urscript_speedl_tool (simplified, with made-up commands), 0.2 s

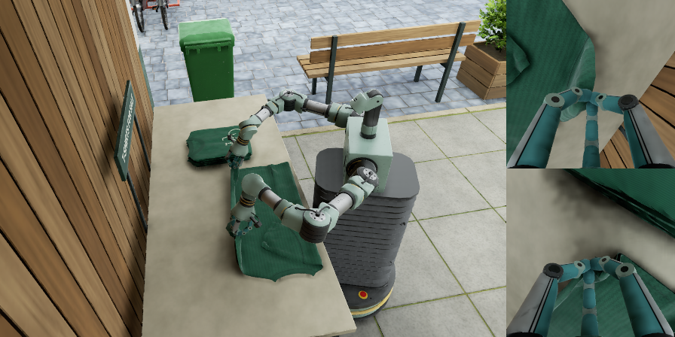R -152 1249 1476, -38 92 -7, 91 39 17, 0, tips 0 -8 144, 8 2 144, -7 1 144. L -109 1170 967, -31 93 -18, -35 -29 -89, 0, tips 0 6 142, 8 0 142, -7 -1 143. Base. Camera 2117, -2 65 76, 100 4 0

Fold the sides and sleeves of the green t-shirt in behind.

right: speedl(in_tool([0.001, 0.022, -0.031, 0.09, -0.01, 0.00]), a=5)
right: rq_move(209)
right: set_thumb([0.000, 0.000, 0.000])
right: set_index([0.000, 0.000, 0.000])
right: set_middle([0.000, 0.000, 0.000])
left: speedl(in_tool([0.041, -0.016, -0.088, 0.00, -0.17, -0.02]), a=5)
left: rq_move(220)
left: set_thumb([0.000, 0.000, 0.000])
left: set_index([0.000, 0.000, 0.000])
left: set_middle([0.000, 0.000, 0.000])
set_base([0.000, 0.000, 0.00])
